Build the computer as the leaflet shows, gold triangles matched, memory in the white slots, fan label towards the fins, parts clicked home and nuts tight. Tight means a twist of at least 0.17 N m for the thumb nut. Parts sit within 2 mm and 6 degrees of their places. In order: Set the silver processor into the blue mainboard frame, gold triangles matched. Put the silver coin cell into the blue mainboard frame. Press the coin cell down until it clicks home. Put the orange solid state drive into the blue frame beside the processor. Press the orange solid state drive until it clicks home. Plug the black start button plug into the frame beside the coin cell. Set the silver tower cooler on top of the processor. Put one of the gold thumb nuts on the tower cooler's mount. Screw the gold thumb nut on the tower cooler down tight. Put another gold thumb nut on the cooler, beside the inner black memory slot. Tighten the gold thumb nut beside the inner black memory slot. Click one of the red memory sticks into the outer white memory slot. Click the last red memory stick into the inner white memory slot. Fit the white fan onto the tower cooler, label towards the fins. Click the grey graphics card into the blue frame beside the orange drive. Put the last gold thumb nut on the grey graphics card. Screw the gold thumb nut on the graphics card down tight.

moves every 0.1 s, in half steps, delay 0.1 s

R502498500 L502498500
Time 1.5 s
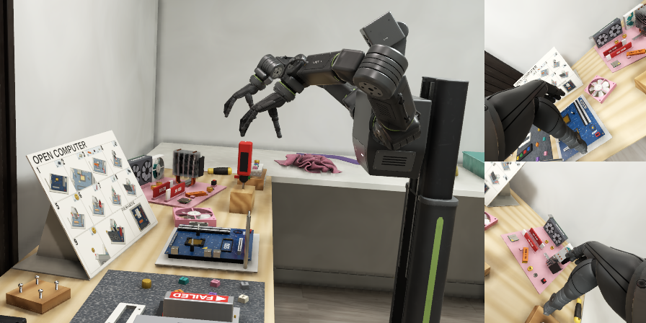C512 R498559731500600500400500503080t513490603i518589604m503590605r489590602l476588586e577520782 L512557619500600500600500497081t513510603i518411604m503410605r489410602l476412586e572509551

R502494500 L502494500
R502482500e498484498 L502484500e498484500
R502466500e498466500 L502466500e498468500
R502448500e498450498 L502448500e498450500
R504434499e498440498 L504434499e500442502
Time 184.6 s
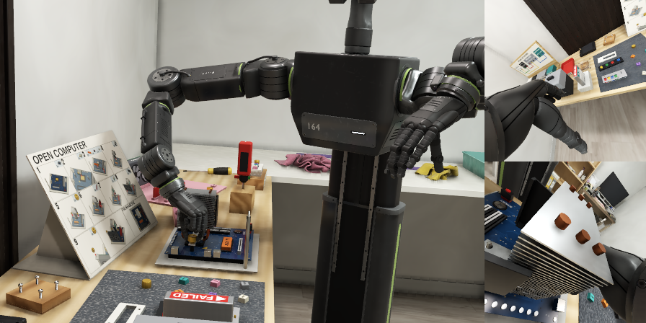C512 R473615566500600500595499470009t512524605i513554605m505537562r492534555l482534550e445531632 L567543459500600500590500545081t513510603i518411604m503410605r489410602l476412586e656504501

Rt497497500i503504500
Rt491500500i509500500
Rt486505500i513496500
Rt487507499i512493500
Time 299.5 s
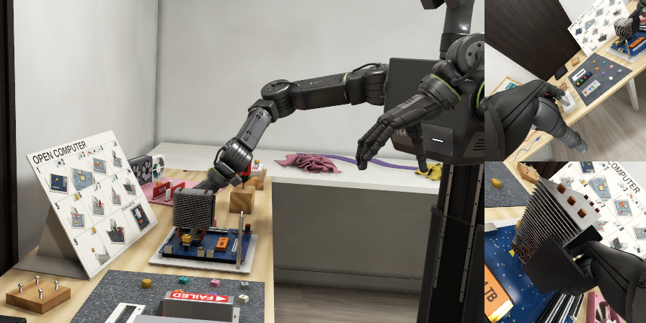C512 R473615596499600500401500484011t503523605i523556605m506537558r492535553l482533548e526536660 L559543464500600500600500497081t513510603i518411604m503410605r489410602l476412586e657504458

Rt509515498i494486496
Rt512515497i493485495
Rt513510499i494489497
Rt513510498i494489496
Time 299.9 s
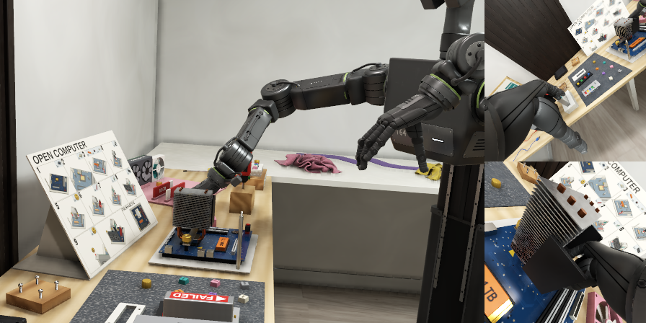C512 R473615596499600500401500484000t501531604i524549604m506537558r492535553l482533548e526536660 L559543464500600500600500497081t513510603i518411604m503410605r489410602l476412586e657504458

Rt514510497i494489495
Rt513512496i494488494
Rt512514495
Rt511516494
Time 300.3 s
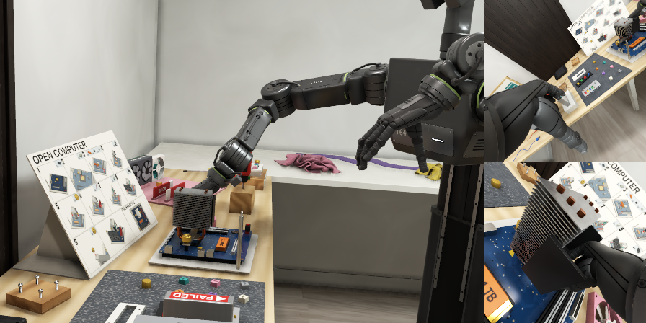C512 R472615596499600500401499484005t506527605i520552605m506537558r492535553l482533548e526536660 L559543464500600500600500497081t513510603i518411604m503410605r489410602l476412586e657504458

Rt510517494i497485495
hold
hold
Rt502498500i499502500
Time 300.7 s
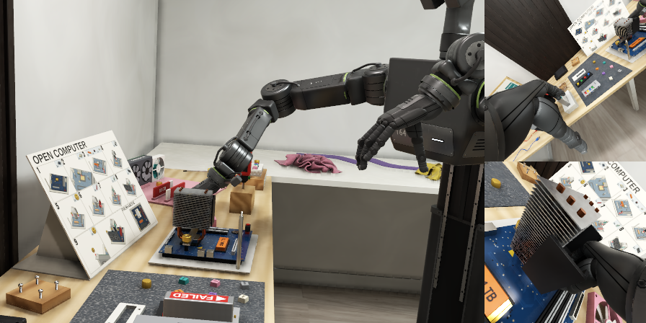C512 R473615596499600500401499484007t513526605i514554605m506537558r492535553l482533548e526536660 L559543464500600500600500497081t513510603i518411604m503410605r489410602l476412586e657504458

Rt500495500i499504500
Rt499495499i499505499
Rt495497499i504503499
Rt490501500i510499500
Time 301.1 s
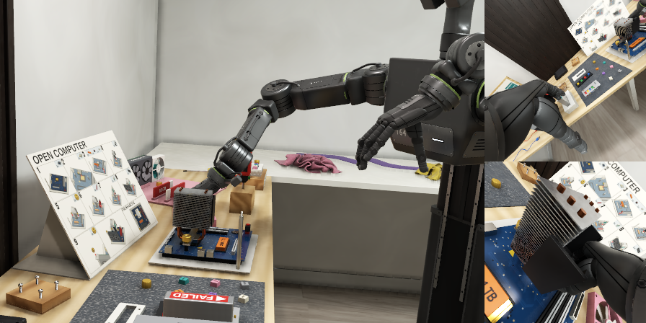C512 R473615596499600500401499484012t514522605i512558605m506537558r492535553l482533548e526536660 L559543464500600500600500497081t513510603i518411604m503410605r489410602l476412586e657504458

Rt486505500i513495500
Rt489507500i510493500
Rt497509499i503492499
Rt506513499i496488498
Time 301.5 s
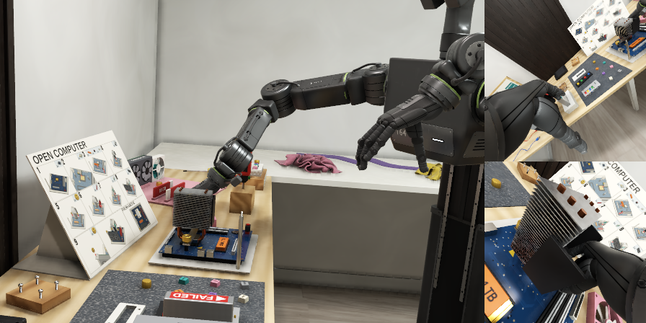C512 R473615596499600500401500484008t501525605i525555605m506537558r492535553l482533548e526536660 L559543464500600500600500497081t513510603i518411604m503410605r489410602l476412586e657504458

Rt512516497i493485495
Rt513510499i494489496
Rt513510498
Rt513510497
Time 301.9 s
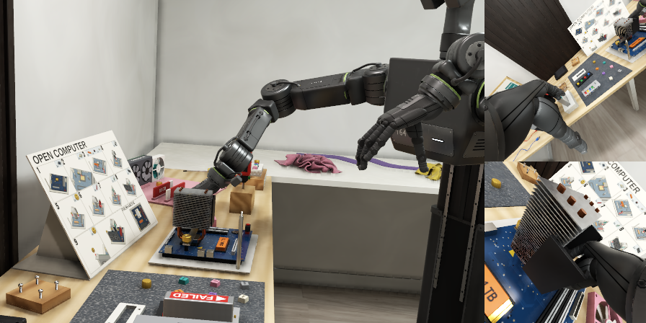C512 R473615596499600500401500484000t502531605i523550605m506537558r492535553l482533548e526536660 L559543464500600500600500497081t513510603i518411604m503410605r489410602l476412586e657504458

Rt513512496i495488495
Rt512513495i494487494
Rt512514495
Rt511516494i496486494
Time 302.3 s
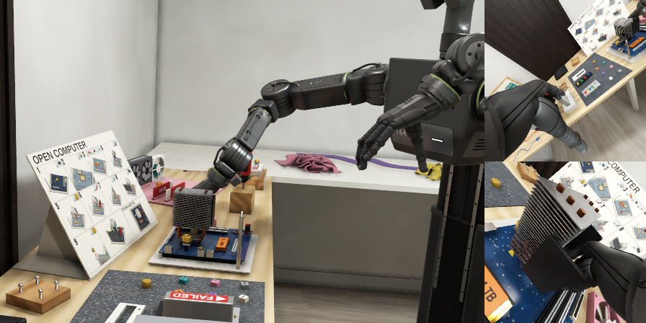C512 R472615596499600500401499484005t507527605i520552605m506537558r492535553l482533548e526536660 L559543464500600500600500497081t513510603i518411604m503410605r489410602l476412586e657504458

hold
hold
Rt502500500i497501500
Rt502496500i498504500
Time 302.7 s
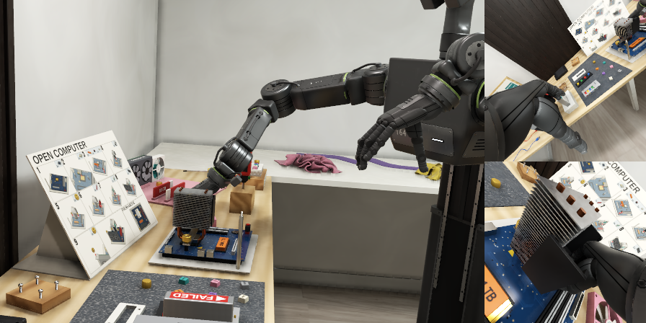C512 R472615596499600500401499484007t513526605i515554605m506537558r492535553l482533548e526536660 L559543464500600500600500497081t513510603i518411604m503410605r489410602l476412586e657505458

Rt502495500i498505500
Rt498497500i501503500
Rt492499500i507500500
Rt487503500i512496500
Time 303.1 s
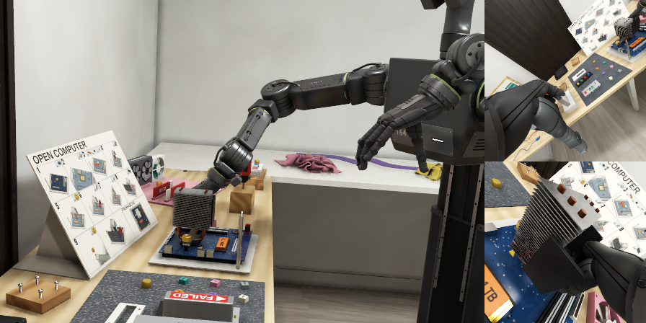C512 R473615596499600500401500484014t514522605i513559605m506537558r492535553l482533548e526536660 L559543464500600500600500497081t513510603i518411604m503410605r489410602l476412586e657504458

Rt487506500i513494500
Rt493508499i506493499
Rt503512499i499489498
Rt510515497i493485495
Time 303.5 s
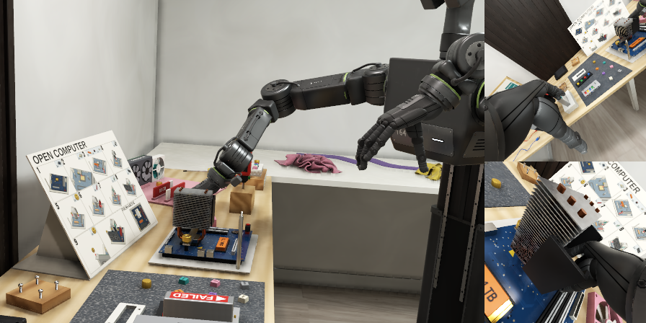C512 R473615596499600500401500484007t500526605i526554605m506537558r492535553l482533548e526536660 L559543464500600500600500497081t513510603i518411604m503410605r489410602l476412586e657504458

Rt512515497i493485495
Rt513510498i494489496
hold
Rt513511497i494489495
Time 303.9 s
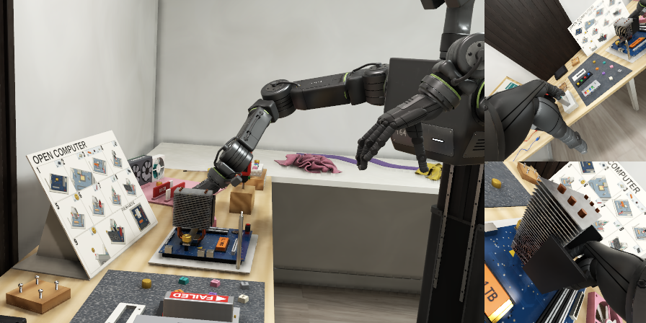C512 R473615596499600500401500484001t503530605i524549605m506537558r492535553l482533548e526536660 L559543464500600500600500497081t513510603i518411604m503410605r489410602l476412586e657504458

Rt512513496
Rt512514495i494488494
Rt511516494
Ri496486494
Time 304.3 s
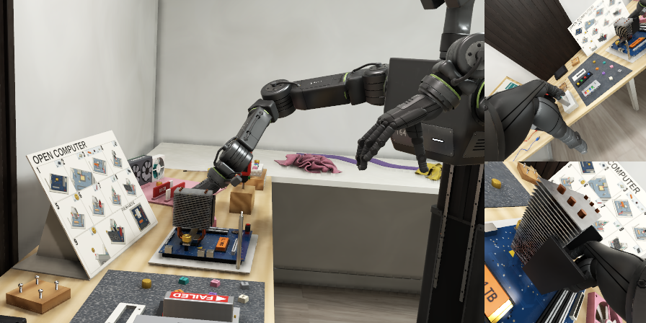C512 R473615596499600500401499484005t507527605i520552605m506537558r492535553l482533548e526536660 L559543464500600500600500497081t513510603i518411604m503410605r489410602l476412586e657504458

Rt509517493
Ri500484495
Rt502498499i498502500
Rt500495500i498505500
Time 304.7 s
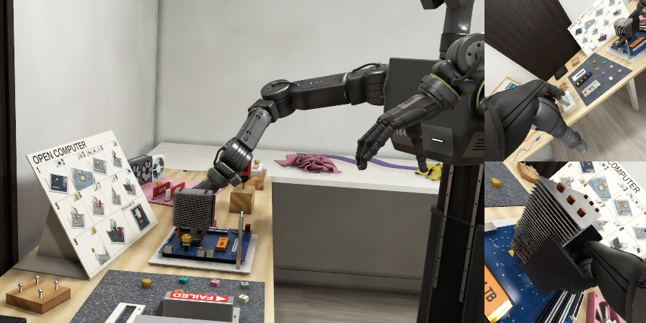C512 R472616596499600500401499484007t514526605i514554605m506537558r492535553l482533548e526536660 L559543464500600500600500497081t513510603i518411604m503410605r489410602l476412586e657505458

Rt498495500i499505500
Rt494498500i505502500
Rt488502500i510498500
Rt486506500i513495500
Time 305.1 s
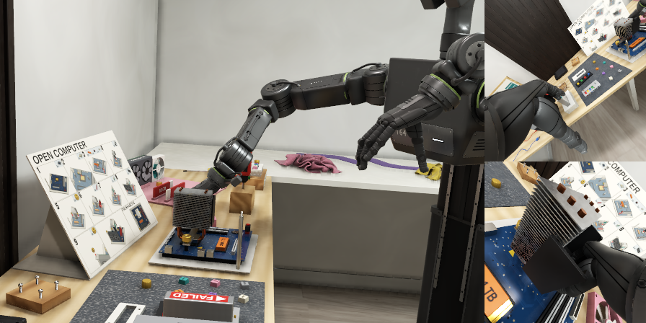C512 R473615596499600500401499484014t513521605i513559605m506537558r492535553l482533548e526536660 L559543464500600500600500497081t513510603i518411604m503410605r489410602l476412586e657505458

Rt490507500i509493500
Rt499510500i502491499
Rt508514498i495487496
Rt512516497i493485494
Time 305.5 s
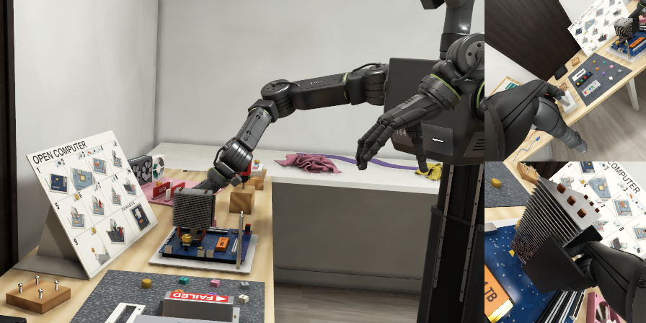C512 R473615596499600500401500484004t500528605i525552605m506537558r492535553l482533548e526536660 L559543464500600500600500497081t513510603i518411604m503410605r489410602l476412586e657504458

Rt514510498i494489496
hold
hold
Rt512511497
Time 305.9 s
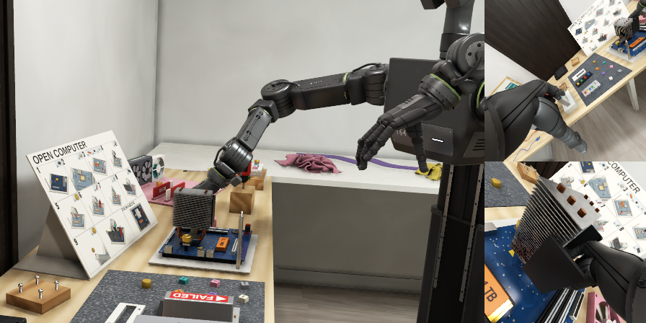C512 R473615596499600500401499484002t503529605i522551605m506537558r492535553l482533548e526536660 L559543464500600500600500497081t513510603i518411604m503410605r489410602l476412586e657504458

Ri496488495
Rt511513496
Ri496487495
Ri496487495
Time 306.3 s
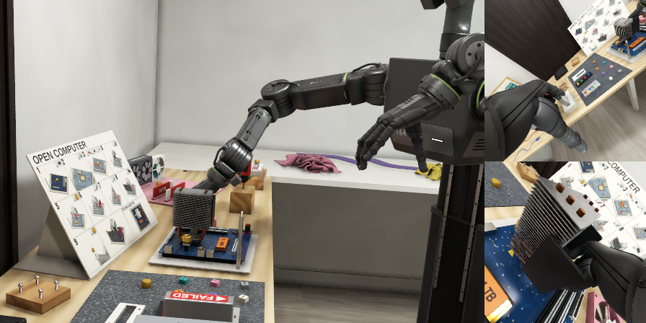C512 R472615596499600500401499484004t506528605i521552605m506537558r492535553l482533548e526536660 L559543464500600500600500497081t513510603i518411604m503410605r489410602l476412586e657504458

hold
Rt500499499i499502499
Rt498497499i501504499
Rt497496499i502504499
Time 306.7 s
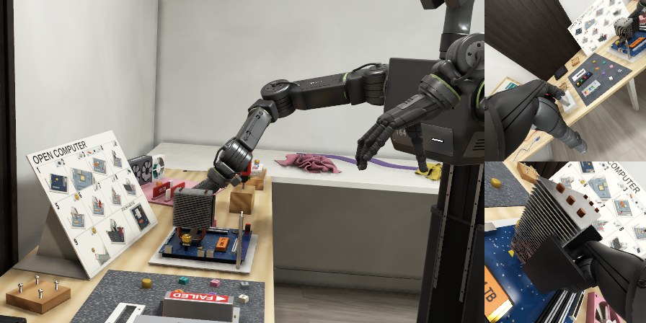C512 R472615596499600500401499484006t508526605i519553605m506537558r492535553l482533548e526536660 L559543464500600500600500497081t513510603i518411604m503410605r489410602l476412586e657504458

Rt496498500i503502500
Rt495501500i505499500
Rt494504500i506497500
Rt495504500i505496500
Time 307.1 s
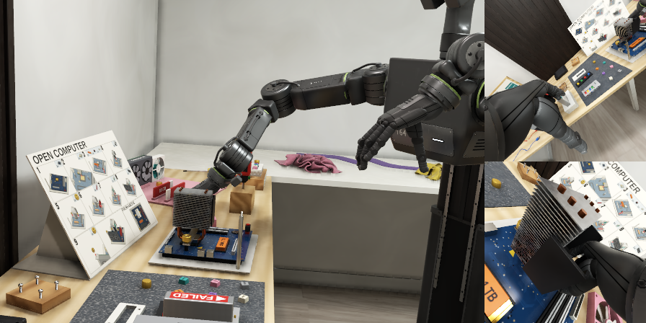C512 R473615596499600500401500484011t503523604i522557605m506537558r492535553l482533548e526536660 L559543464500600500600500497081t513510603i518411604m503410605r489410602l476412586e657505458

Rt500506500i501494500
Rt507511499i496489498
Rt512515498i492485496
Rt514510499
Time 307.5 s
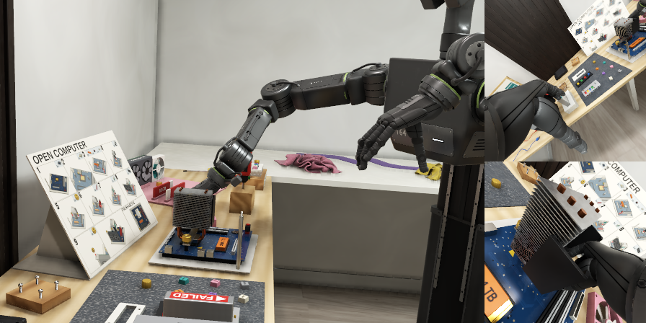C512 R473615596499600500401500484001t501530604i525550604m506537558r492535553l482533548e526536660 L559543464500600500600500497081t513510603i518411604m503410605r489410602l476412586e657504458

Ri494490496
hold
Ri496489496
Ri497489496
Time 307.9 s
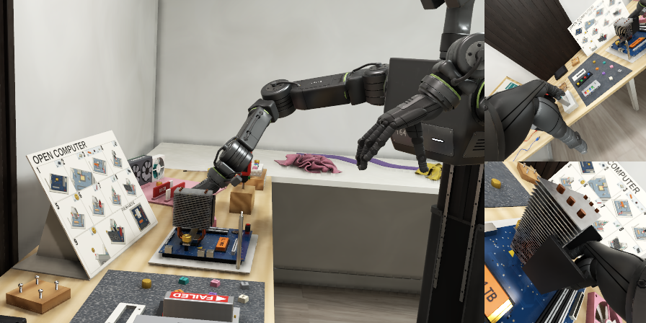C512 R473615596499600500401499484003t505528605i522551605m506537558r492535553l482533548e526536660 L559543464500600500600500497081t513510603i518411604m503410605r489410602l476412586e657504458

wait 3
Rt510512497
Rt507515496i496486495
Rt503510498i498492497
Rt496502499i502500499
Rt494498499i503503499
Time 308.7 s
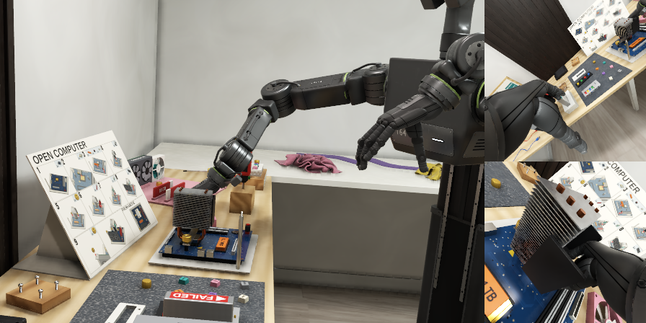C512 R473615596499600500401500484003t504528605i523551605m506537558r492535553l482533548e526536660 L559543464500600500600500497081t513510603i518411604m503410605r489410602l476412586e657504458

Rt498496500i501504500
Rt504494500i496506500
Rt510494500i491506500
Rt511496500i489504500
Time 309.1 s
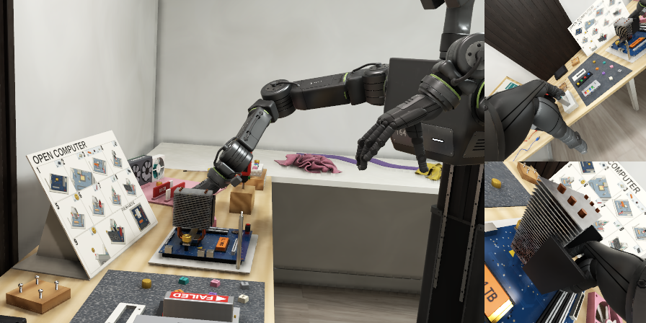C512 R473615596499600500401500484010t503524605i522556605m506537558r492535553l482533548e526536660 L559543464500600500600500497081t513510603i518411604m503410605r489410602l476412586e657504458

Rt499500500i501499500
Rt502499500i498500501m500499503r500500501l500500501
Rt502498499i497500500m499499504r500500502l500499502
Rt505503499i494503500r500499503
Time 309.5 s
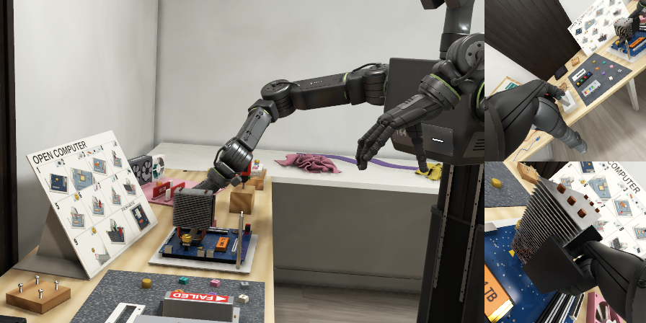C512 R473615596499600500401500484013t509522605i517558605m506537559r492535553l482533548e526536660 L559543464500600500600500497081t513510603i518411604m503410605r489410602l476412586e657504458

Rt503507500i497497500m500500502r500499502
Rt501505500i499496500l500500501
Rt501502500i500495500
Rt500498500i500494500
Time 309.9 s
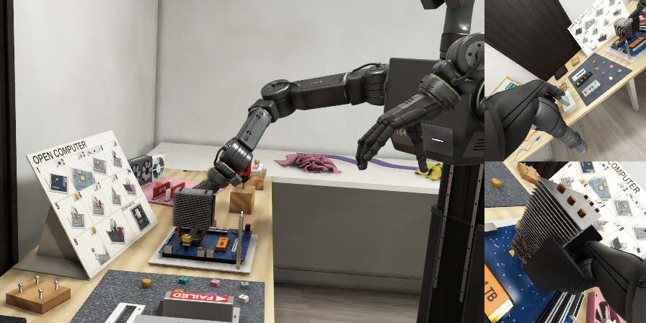C512 R473615596499600500401500484009t512525605i513557606m505536562r492534555l482532550e526536660 L559543464500600500600500497081t513510603i518411604m503410605r489410602l476412586e657504458

Rt501506499i501495499
Rt501512497i501491497m500500498r500500498l500501498
Rt502515495i502489496m500500497l501500498
Rt501513496i501491497r500500497
Ri501490497m500500497l501500498
Rm500500497r500500498
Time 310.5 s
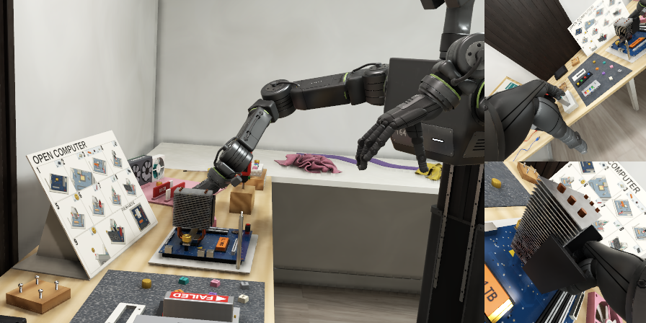C512 R473615596499600500401500484007t512526604i513555605m506536559r492534553l483533548e526536660 L559543464500600500600500497081t513510603i518411604m503410605r489410602l476412586e657505458

Rr500500498l500500498
Rm500500497r500500498l500500498
hold
Rt502512497m500500497r500500498l500500498
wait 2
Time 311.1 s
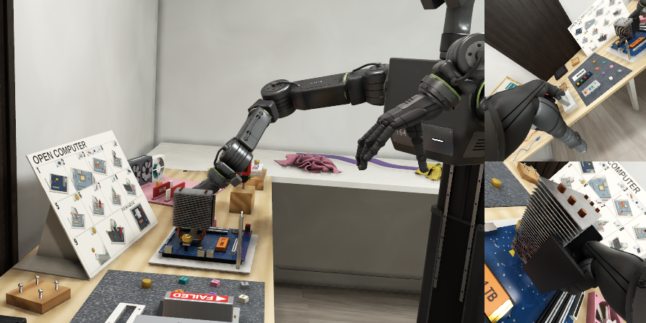C512 R473615596499600500401500484007t512526604i512555605m506537554r492534550l482533545e526536660 L559543464500600500600500497081t513510603i518411604m503410605r489410602l476412586e657504458

Rm500501499r500501498l500501499
hold
hold
hold
hold
Rr499501499l500501499
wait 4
R499498502
hold
hold
Ri502489497m500500501r500500501l500500501
Rt500499500i500502500m500500502
Rt499495500i500505500r500499502l500499502
Rt495496500i504504500m500500502r500499502
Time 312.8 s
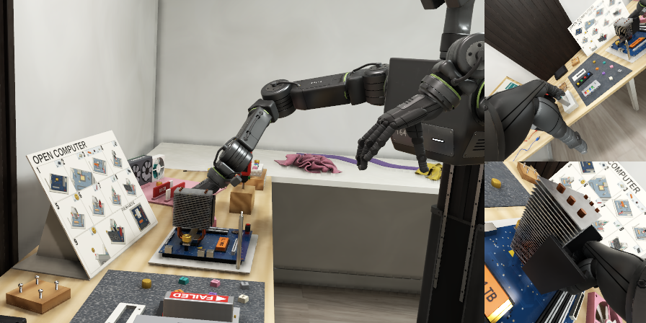C512 R472615596500600500401500484009t512525605i513555605m506537554r491535548l481535543e526536660 L559543464500600500600500497081t513510603i518411604m503410605r489410602l476412586e657504458

Rt490500500i509501500m500500502
Rt487505500i512496500r500500502l501500501
Rt489507500i510494500m500500502
Rt498509499i504492499l501500501
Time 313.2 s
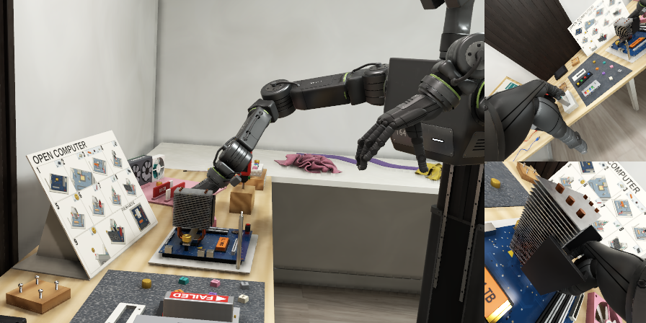C512 R472615596499600500401499484012t503523605i521558605m506537556r491534550l481534545e526536660 L559543464500600500600500497081t513510603i518411604m503410605r489410602l476412586e657504458

Rt507513499i497488498r500500501
Rt513516498i493485496l500500501
Rt514510499i494489496m500500501
hold
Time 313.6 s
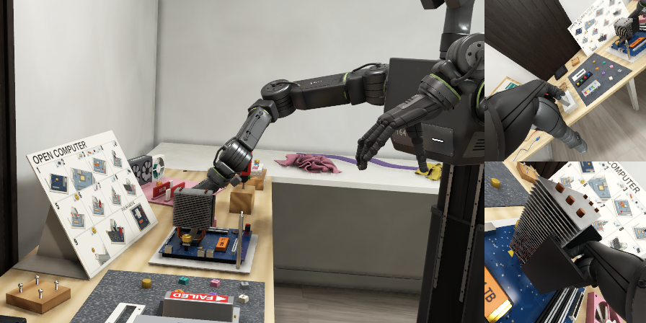C512 R472615596499600500401499484000t501531605i524550605m506537557r491534551l482534546e526536660 L559543464500600500600500497081t513510603i518411604m503410605r489410602l476412586e657504458

Rt513510498i495489496
Rt512511497i494489495
Rt513513496r500500501
Rt513514495i495488495
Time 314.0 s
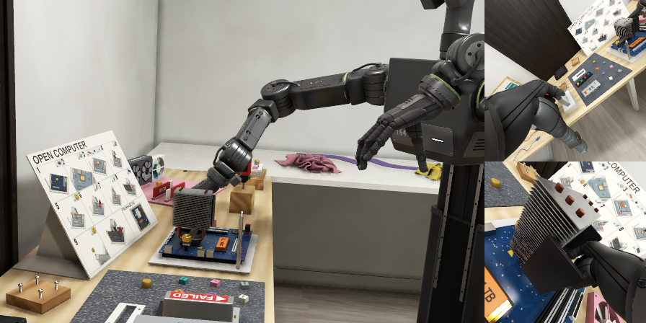C512 R472615596499600500401499484003t504529605i522551605m506537558r491534551l482534546e526536660 L559543464500600500600500497081t513510603i518411604m503410605r489410602l476412586e657504458

Rt512516494i496487494
Rt512516494i497486495
hold
Rt505500499i498502500
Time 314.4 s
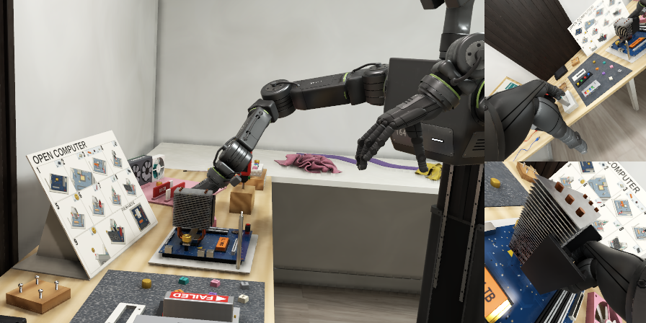C512 R472615596499600500401500484007t509526605i515553605m506537558r491534552l482534546e526536660 L559543464500600500600500497081t513510603i518411604m503410605r489410602l476412586e657504458

Rt503497500i498504500
Rt502496500i498506500
Rt499497500i501504500
Rt493500500i507501500
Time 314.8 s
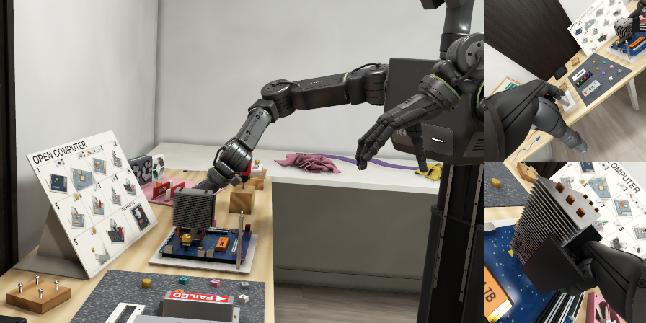C512 R472615596499600500401500484012t513523605i512557605m506537558r491534552l482534546e526536660 L559543464500600500600500497081t513510603i518411604m503410605r489410602l476412586e657504458

Rt487503500i512497500
Rt487507500i513494500
Rt492508499i507493499
Rt502511499i499489498
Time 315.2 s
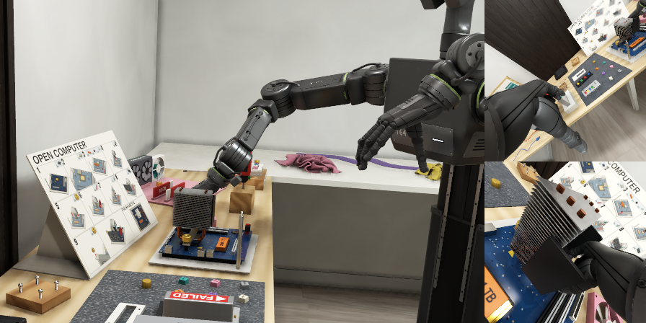C512 R472615596499600500401499484011t501524605i523557605m506537558r491534552l482534546e526536660 L559543464500600500600500497081t513510603i518411604m503410605r489410602l476412586e657504458

Rt510515498i493485496
Rt513515498i493485495
Rt514509499i495490497
Ri495490496
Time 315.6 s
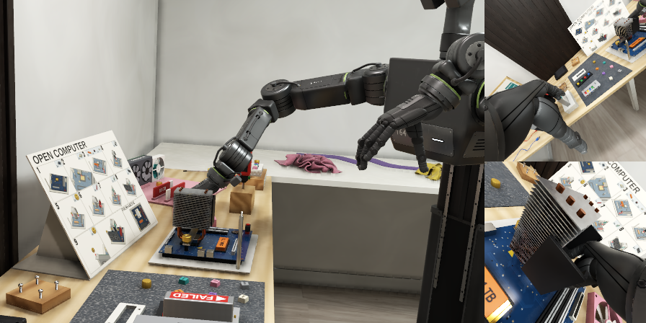C512 R472615596499600500401499484000t501531605i523549605m506537558r491534552l482534546e526536660 L559543464500600500600500497081t513510603i518411604m503410605r489410602l476412586e657504458

Rt513510497
Rt513512496i495489495l500500501
Rt512514495i495488494
Rt512515494i495487494
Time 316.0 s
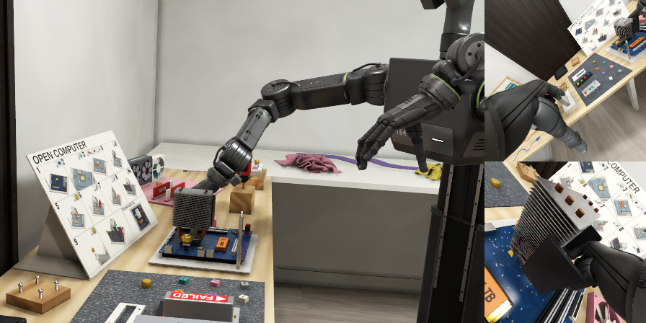C512 R472615596499600500401499484003t504528605i521551605m506537558r491534552l482534547e526536660 L559543464500600500600500497081t513510603i518411604m503410605r489410602l476412586e657504458

Rt512516494
Ri498486495
hold
Rt503499500i498503501
